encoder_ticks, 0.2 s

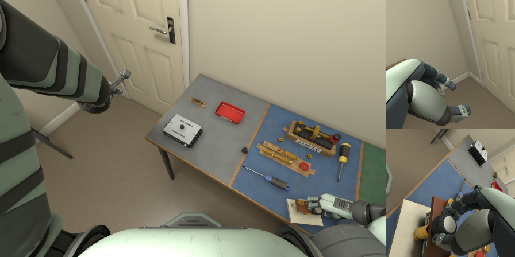R joints 144 63 -62 112 -40 -25 -125, 196 -430 87, -1 1 -100, 59 81 1, 25, tips 10 19 104, 20 56 104, 5 57 104, -8 36 47. L joints 151 -7 -1 127 20 26 70, 541 262 329, 53 -19 -83, -56 -81 -18, 18, tips 13 -18 105, 13 -61 106, 6 -37 62, -9 -34 55. Torso joints 830. Base. Head 0 58. Camera 121 -1 746, 53 0 -85, 0 -100 0
3689,2762,1338,3320,1590,1769,631,25,10,19,104,20,56,104,5,57,104,-8,36,47,3763,1973,2041,3493,2279,2349,2841,18,13,-18,105,13,-61,106,6,-37,62,-9,-34,55,830,0,0,2048,2048,2709

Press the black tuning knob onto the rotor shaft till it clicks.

3689,2757,1332,3327,1587,1771,629,9,14,40,99,19,48,102,5,47,101,-8,36,46,3765,1974,2040,3495,2278,2349,2840,18,13,-18,105,12,-61,105,6,-37,62,-9,-34,55,830,0,0,2048,2047,2707
